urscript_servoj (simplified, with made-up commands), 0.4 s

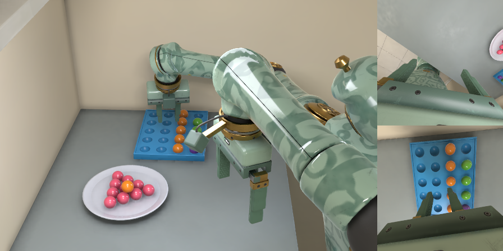R joints -44 73 81 104 128 -144 154, 336 -644 83, -7 -25 -96, -96 26 0, 36. L joints 149 1 -86 83 -91 121 -135, 407 -66 282, 0 0 -100, 0 -100 0, 110. Torso joints 151. Base. Camera 704 502 813, -30 -79 -53, -93 36 -1
right: servoj([-0.7726, 1.2709, 1.4178, 1.8193, 2.2293, -2.5189, 2.6901])
right: rq_move(172)
left: servoj([2.6023, 0.0098, -1.5007, 1.4490, -1.5939, 2.1148, -2.3504])
left: rq_move(0)
set_torso([0.151])
set_base([0.000, 0.000, 0.0000])

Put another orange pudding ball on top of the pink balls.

right: servoj([-0.6789, 1.1617, 1.4103, 1.6312, 2.0594, -2.5040, 2.4709])
left: servoj([2.5996, 0.0101, -1.5014, 1.4513, -1.5946, 2.1124, -2.3484])
set_torso([0.153])
set_base([0.000, 0.000, 0.0004])
